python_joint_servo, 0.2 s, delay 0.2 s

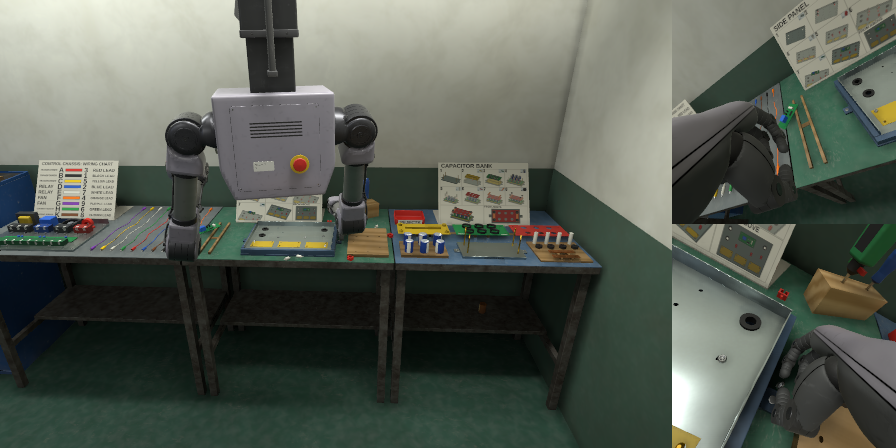R joints 14 1 70 2 -54 18, 547 -269 787, -8 20 -98, 96 -26 -13, 4, tips 16 32 108, 22 59 109, 5 43 74, -11 41 66, -27 38 59. L joints 2 12 125 10 -89 6, 459 308 1007, 0 0 -100, -100 0 0, 6, tips 16 -31 108, 22 -61 109, 5 -43 74, -11 -40 66, -27 -38 60. Torso joints 552. Base. Camera -1112 30 1599, 90 -15 -40, -17 -99 -1
right.servo_j([0.248, 0.021, 1.226, 0.035, -0.935, 0.322])
right.gripper.move(0.004)
right.move_thumb(0.016, 0.032, 0.108)
right.move_index(0.022, 0.059, 0.109)
right.move_middle(0.005, 0.043, 0.074)
right.move_ring(-0.011, 0.041, 0.066)
right.move_little(-0.027, 0.038, 0.059)
left.servo_j([0.039, 0.201, 2.177, 0.167, -1.560, 0.110])
left.gripper.move(0.006)
left.move_thumb(0.016, -0.031, 0.108)
left.move_index(0.022, -0.061, 0.109)
left.move_middle(0.005, -0.043, 0.074)
left.move_ring(-0.011, -0.040, 0.066)
left.move_little(-0.027, -0.038, 0.060)
torso.move(0.552)
base.move(0.000, 0.000, 0.000)

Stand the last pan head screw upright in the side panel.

right.servo_j([0.249, 0.021, 1.219, 0.033, -0.928, 0.322])
right.gripper.move(0.000)
right.move_thumb(0.016, 0.037, 0.108)
right.move_index(0.022, 0.055, 0.110)
left.move_thumb(0.016, -0.032, 0.108)
left.move_little(-0.027, -0.037, 0.059)
